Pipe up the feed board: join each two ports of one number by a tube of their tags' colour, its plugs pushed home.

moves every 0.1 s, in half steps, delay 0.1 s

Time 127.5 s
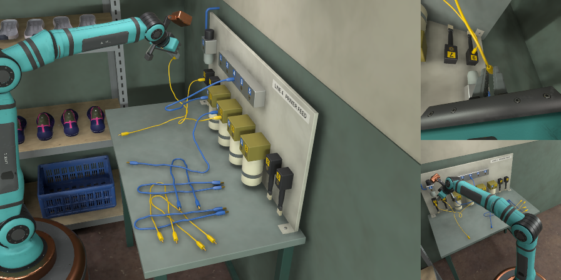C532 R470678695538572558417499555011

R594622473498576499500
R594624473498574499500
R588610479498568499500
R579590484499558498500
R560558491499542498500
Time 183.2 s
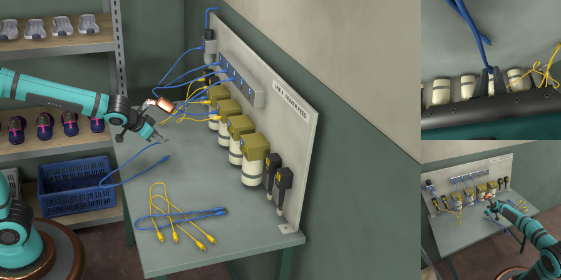C532 R460723606558573537448499585011

R651436476500526500500
R655448491500522500500
R654458506499518498500
R640472518499514498500
R617484525499510498500
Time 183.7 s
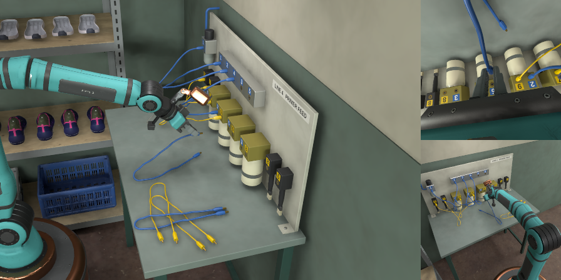C532 R494710600564573524466499594011

R583492522
R553496518
R526496509
hold
hold
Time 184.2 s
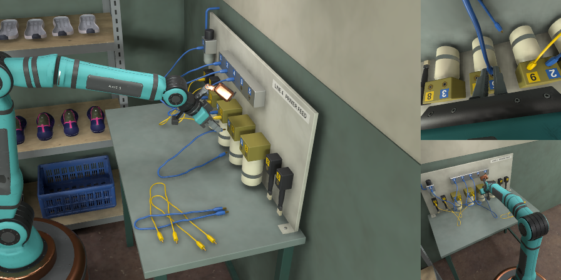C532 R512708604565573521470500595011

R500498500
hold
hold
hold
R505496503
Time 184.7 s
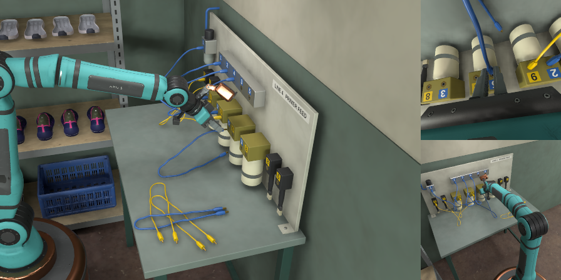C532 R513708604565573521470500595011

R512496505
R518498505
R521500507
R523500506501502498500
R526500509501502496500
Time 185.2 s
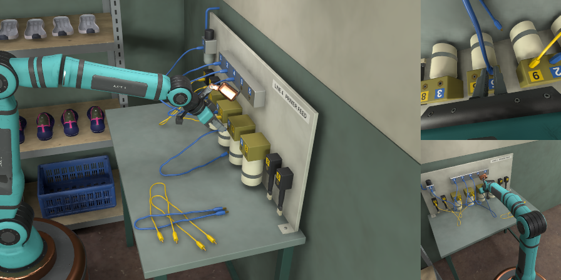C532 R515708604565573521470500595011

R530502510502502493500
R530502510
R527504509
hold
hold
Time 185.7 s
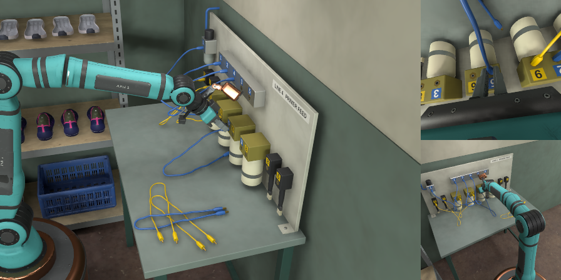C532 R518708605565573520471500596011

R519502507
R509500504501500496500
R500496500500500500500
R498496499
hold
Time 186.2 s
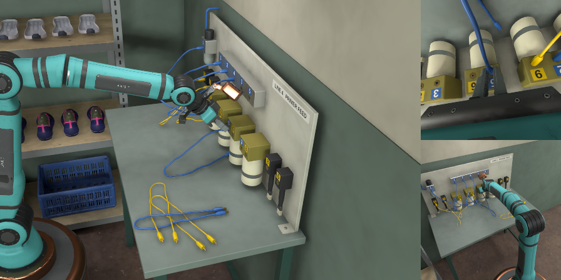C532 R518708605565573520471500596011

hold
hold
R498496501499500498511
hold
hold
hold
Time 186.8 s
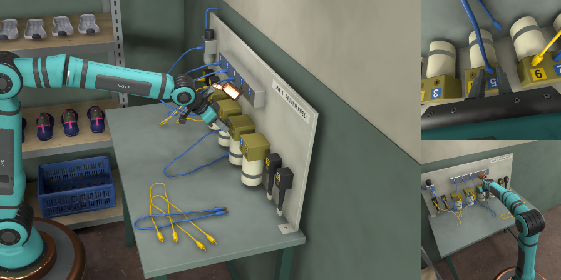C532 R518708605565573520471500596022

R496490499
R489478497
R475456493501500502500
R456430485499498504500
R434426473496496514500
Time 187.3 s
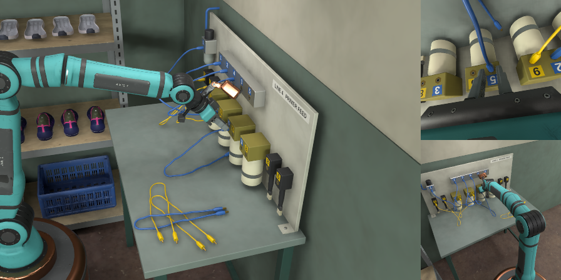C532 R517706605565573520471500596022

R414444460491494526500
R405492450488494537500
R406544446483492544500
R414586446483492549500
R421608448481490549500
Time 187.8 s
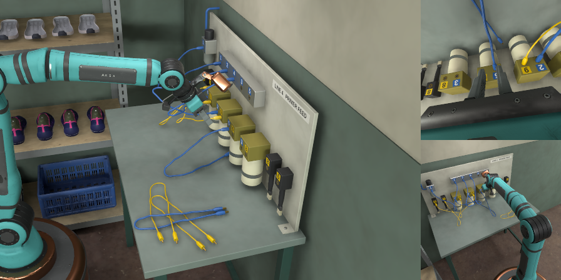C532 R501699597550585517467500594022

R428618452481492549500
R433622455480492547500
R445618462483492544500
R458608470486494537500
R472586481489494528500
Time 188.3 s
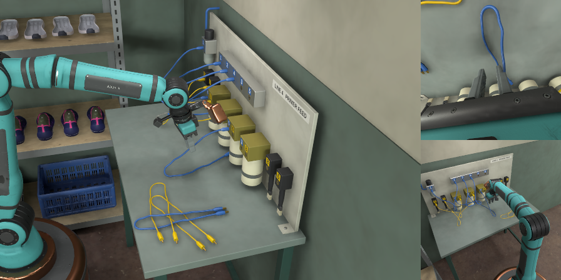C532 R486722587519598508461500592022

R483562490491496519500
R491536496
R496516499
hold
hold
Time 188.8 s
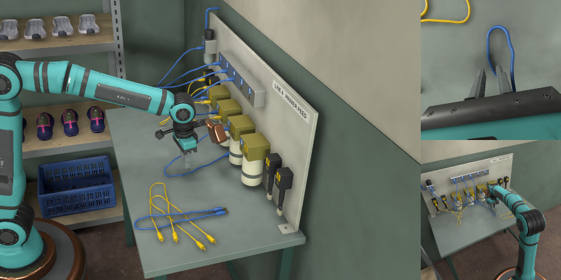C532 R483735585505600502459500591022

hold
R498516499
R499536498
R499548498
R499546498
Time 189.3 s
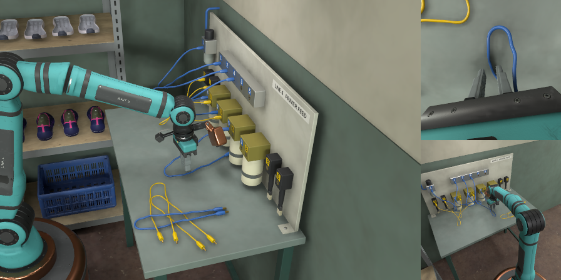C532 R483739584505600502459500591022

R498534501
R496520501
R498510501
R498504501
hold
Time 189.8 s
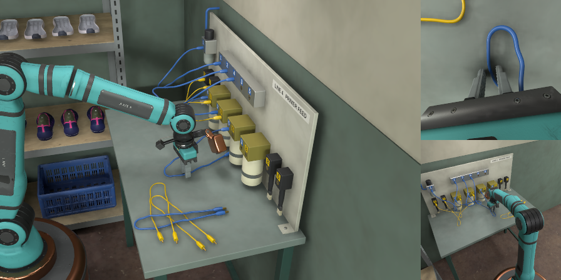C532 R483745584505600502459500591022

R498498501500500500484
hold
hold
hold
hold
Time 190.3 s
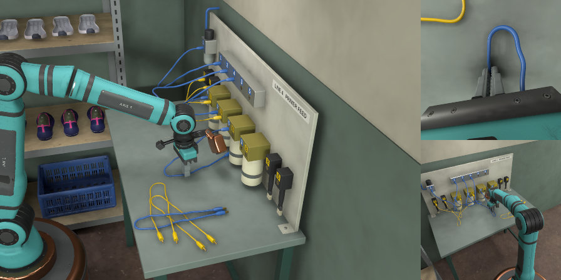C532 R483745584505600502459500591005

hold
R494494502500508500500
R488488501500516500500
R476480503500532500500
R468476505500548500500
R460476505500560500500
R458480506500566500500
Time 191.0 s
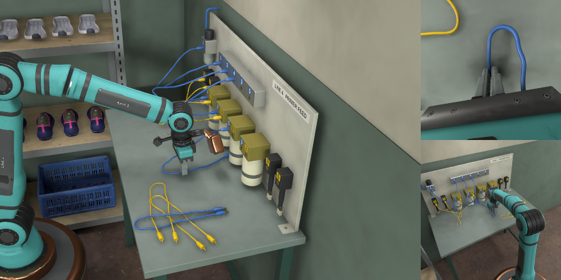C532 R480743585505600502473500596005

R456484506500566500500
R454488507498566501500
R455494509498566501500
R457498508498568501500
R456504506500568500500
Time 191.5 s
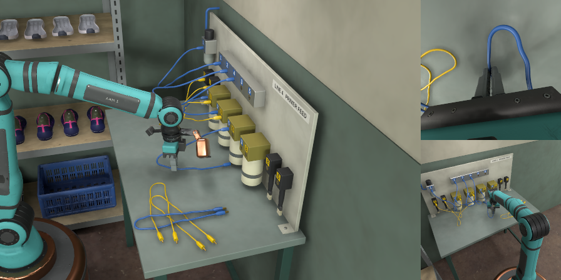C532 R472741586505600499515500599005

R456510506500566500500
R460512505500560500500
R464514506500552500500
R474512503500538500500
R482510503500524500500
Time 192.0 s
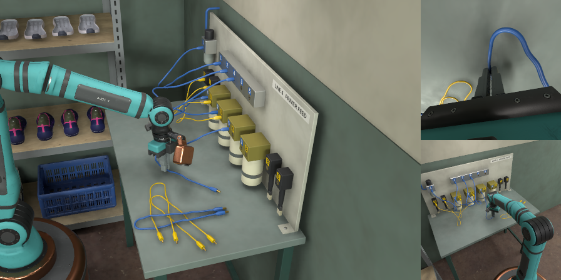C532 R463743587504600497562500579005

R490506501500512500500
hold
hold
hold
R498496499500500500519
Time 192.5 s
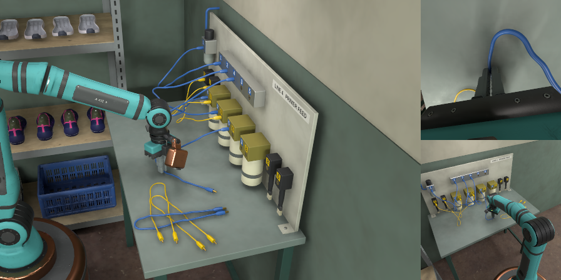C532 R461744588504600496570500571005

hold
hold
R500496500
R500496500500500500510
R498488501
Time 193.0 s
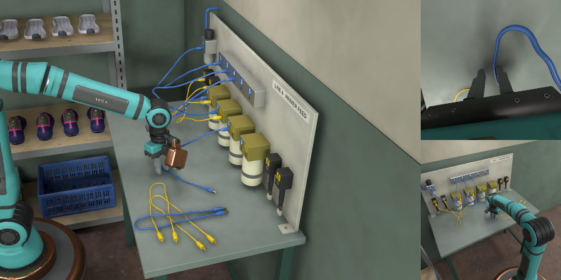C532 R461744587503600496570500571024

R498478501500500500504
R496458501
R498440501
R496418501
R496400501
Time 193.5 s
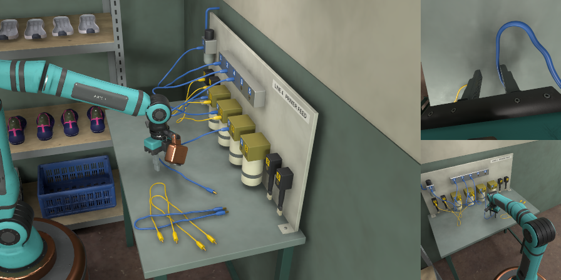C532 R461739588503600496570500571038

R497390503
R497390503
R497400503
R496416501
R496438501
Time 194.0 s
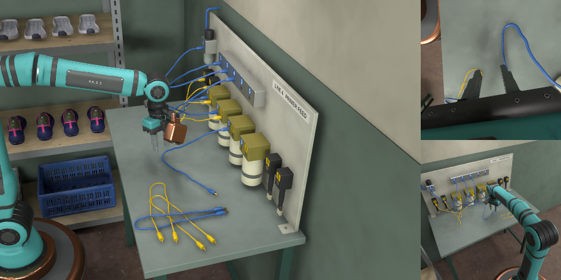C532 R461718588504600496570500571038

R498458501
R498478501
hold
R498496499
hold
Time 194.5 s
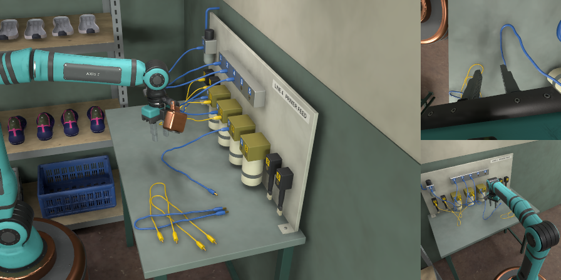C532 R461709588503600496570500571038

hold
R509504493499500498484
R523512485496500495500
R553526466485500485500
R579536448476500476500
R600540434467500466500
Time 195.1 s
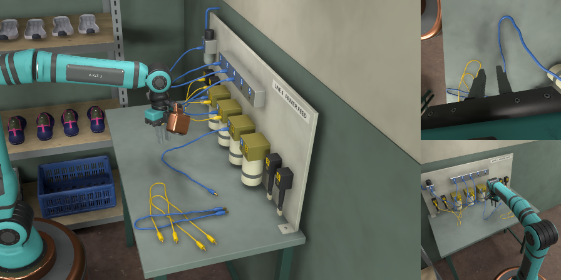C532 R466712585508599492570500571022

R610540427462500461500
R616536425459500458500
R618534425458500456500
R616536425458500456500
R611538429459500458500
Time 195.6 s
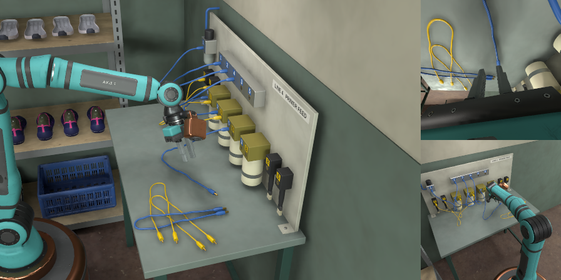C532 R489721570533588467570500571022

R592544443465500464500
R569548457473500472500
R540546474484500482500
R521534486
R507520494
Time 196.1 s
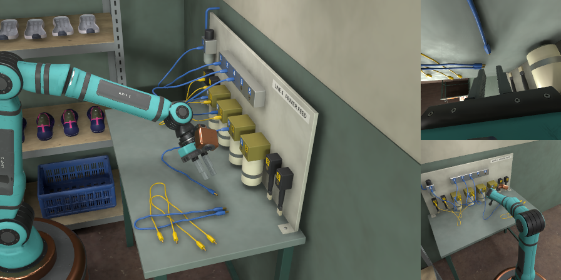C532 R505730560550571450571500571022

hold
R498500501
hold
hold
R499516498500498500500
R503536495
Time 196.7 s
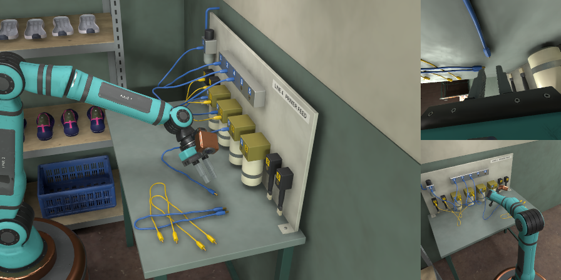C532 R506732559550571450571500571022

R502550493
R503550495
R499538498
R500526500
R498514501
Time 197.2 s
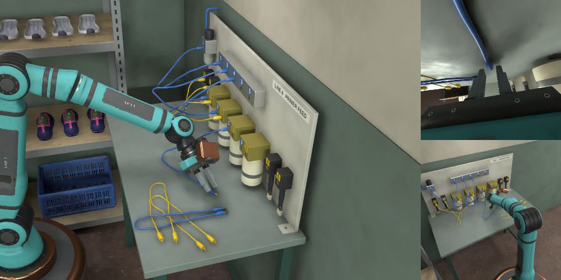C532 R506742558551571450570500571022

hold
hold
R498498501500500500478
hold
hold
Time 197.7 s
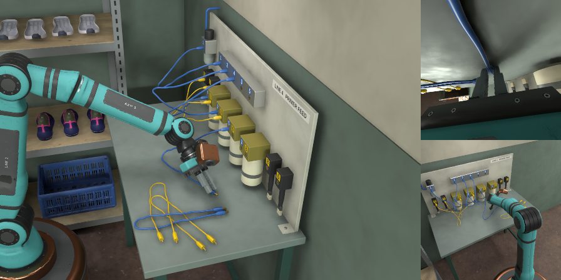C532 R506743558551571450570500571012

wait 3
R498482501
R501462502500498500500
R509428510500488500500
R519400522500476500500
R529378535500462500500
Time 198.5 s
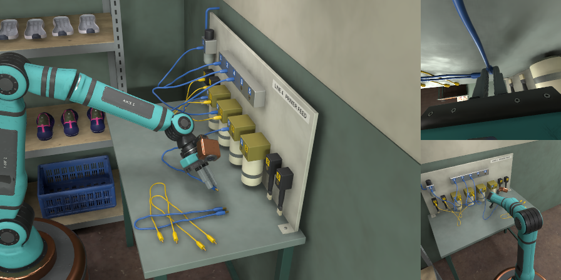C532 R507737559552571452568500574011

R534368546500452500500
R536364552502444499500
R537364556502440499500
R531362558501438498500
R527362559501436498500
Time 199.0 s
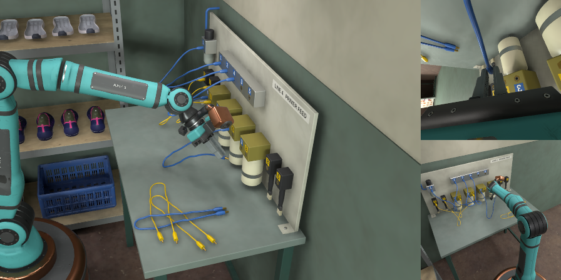C532 R515710569565572473538501593011

R521362559502436499500
R518360557502434499500
R516360558502434499500
R518366557502438499500
R529388552500448500500
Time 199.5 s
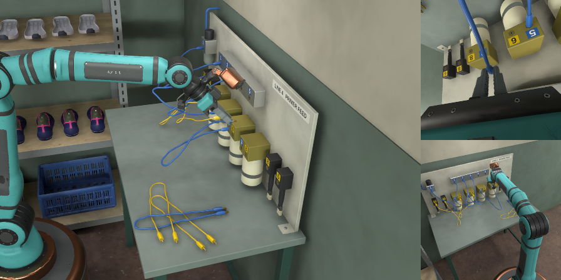C532 R519682580569572505493500600011

R538416545500460500500
R541450534500476500500
R533474522502488499500
R520488511
hold
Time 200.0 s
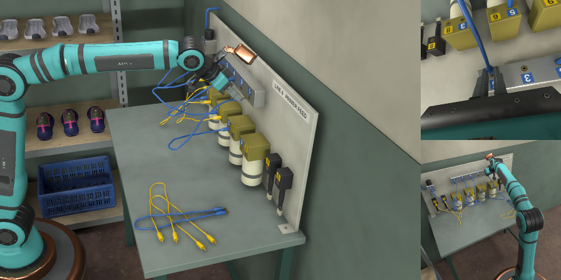C532 R526669588566572520471500596011

hold
hold
R501498502499500504500
R503498503498500507500
R507498504498500507500
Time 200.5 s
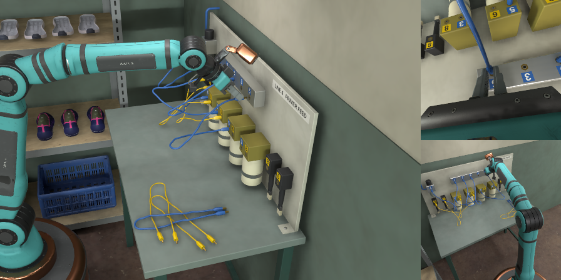C532 R528668588566572521470500595011

R510498505
R512496505
R516498506
R521502509499500498500
R526502509501500496500
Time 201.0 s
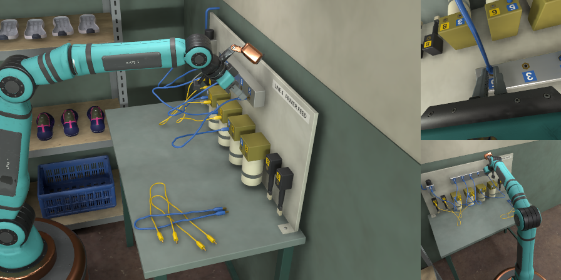C532 R530668589564574520470500595011

R530502512
R530502510502500493500
R530504510
hold
hold
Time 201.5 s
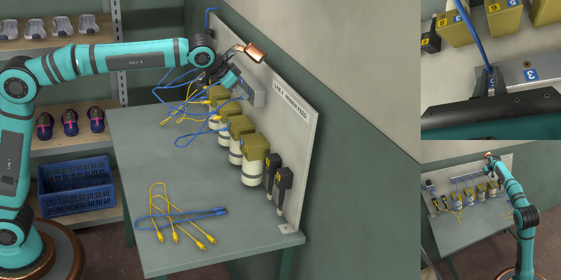C532 R533668590564574520470500595012

R517504508
R505500503501502498500
R496498499501502502500
R494498500
hold
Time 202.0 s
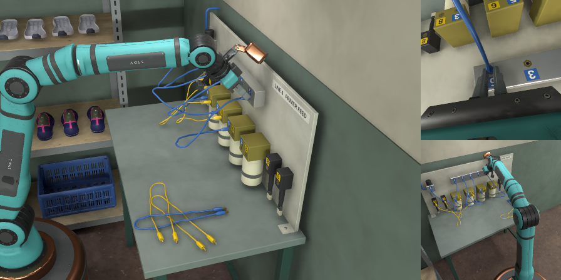C532 R533668590564574520471500596011

hold
hold
R496498501498500501511
hold
hold
hold
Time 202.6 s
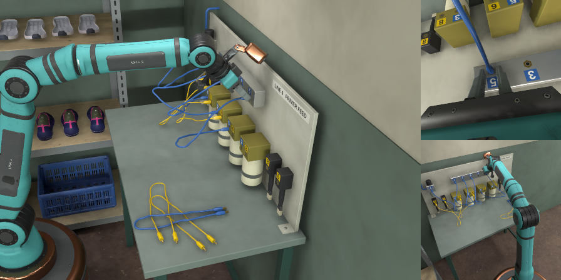C532 R533668590564574519471500596022

R494488500
R491474498
R484444494
R476410488
R468392476
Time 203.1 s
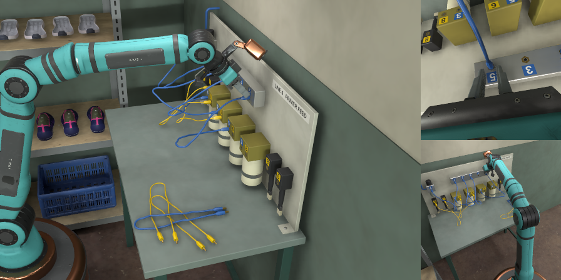C532 R532664589564575519471500596022

R463396459
R468440438501500502500
R475506420501502502500
R484568413
R488606416
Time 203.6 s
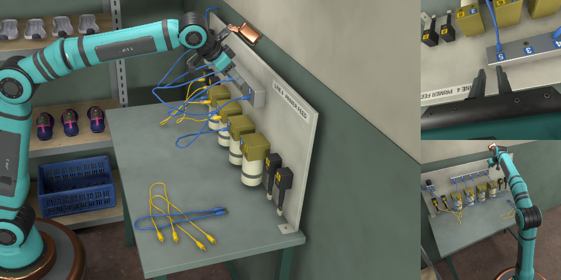C532 R526650580563575519471500596022

R488622422499502502500
R487628427499504502500
R486630429
R484630430
R482630430499502502500
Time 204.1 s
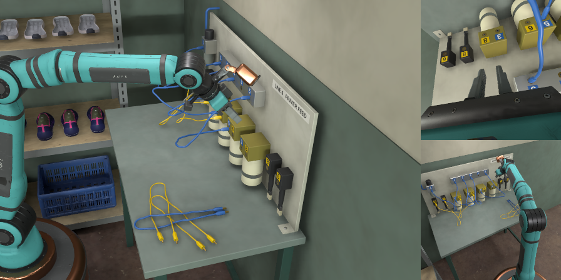C532 R524677562563576518473500596022

R481630433
R479630433499504502500
R477630434
R473630435
R471630435499502502500
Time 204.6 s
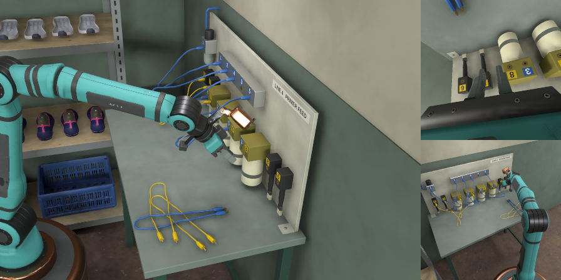C532 R521705548562576517475500597022

R471622444
R474610453
R481586468500502500500
R487562483
R493536491
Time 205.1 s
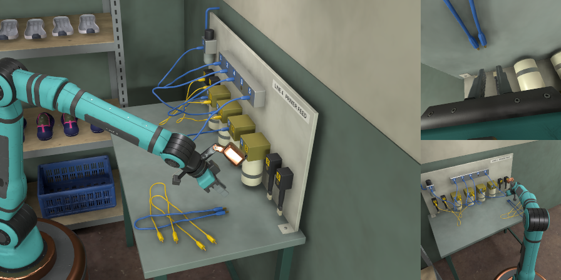C532 R516729538562577516475500597022

hold
hold
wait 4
R497496503
hold
hold
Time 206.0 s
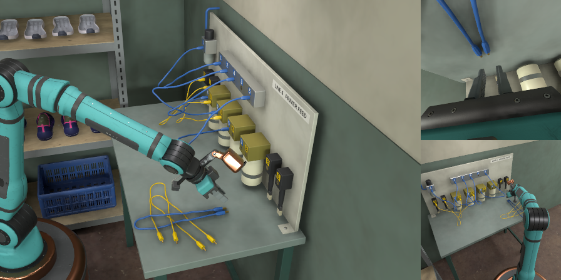C532 R515732537562577516476500597022

hold
hold
R507518504500502500487
R519536507
R523544508
R519534507
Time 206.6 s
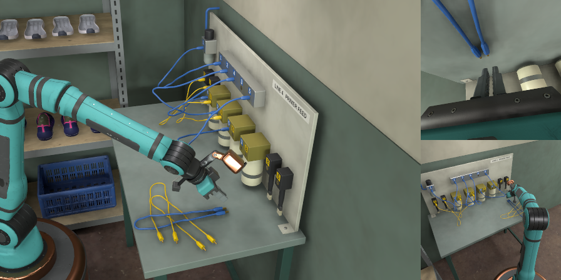C532 R516735538562577515477500597008

R509526504499502498500
R503522503
R499522502
R498518501
hold
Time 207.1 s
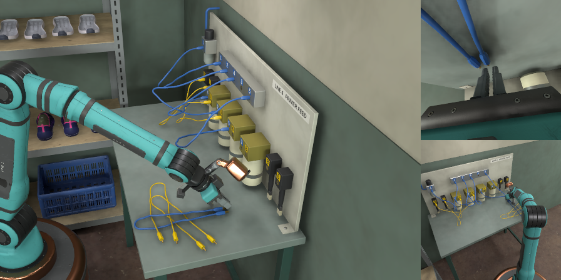C532 R519742538563577515477500597008

R498504501500500500536
R498498501
hold
hold
R496496501
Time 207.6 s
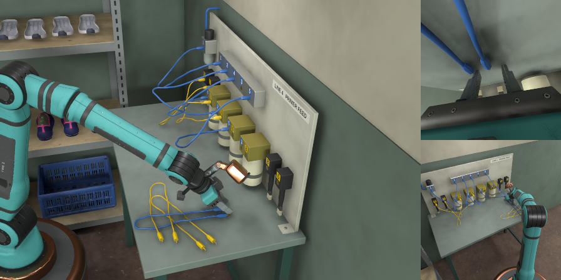C532 R519743538563577515478500597044

R489496499
R480496497
R471496494
R462494492500500500482
R462496492
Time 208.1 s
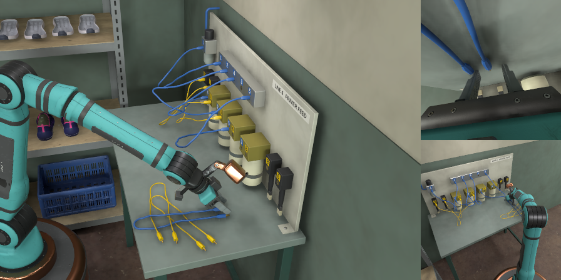C532 R517743538563577515477500597044

R469496492
R480496495
hold
hold
hold
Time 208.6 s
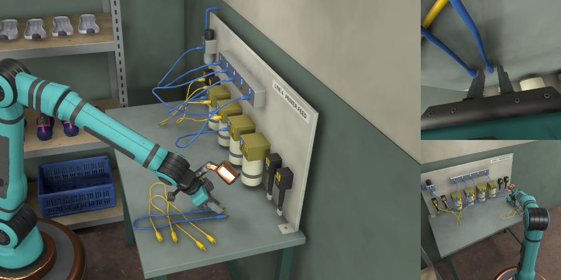C532 R512743536563577515477500597026

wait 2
R494498502499500502496
R490498501499500504474
R490498501
R492498500499500502500
hold
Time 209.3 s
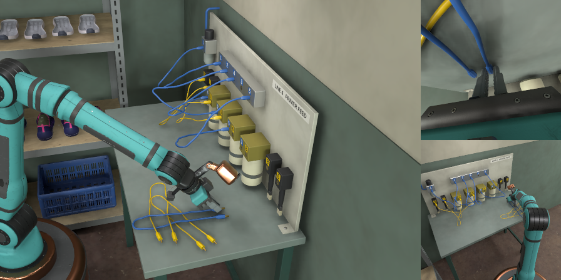C532 R511743536561578514477500597011

hold
hold
R496482499
R489462499502500499500
R469430494511498503500
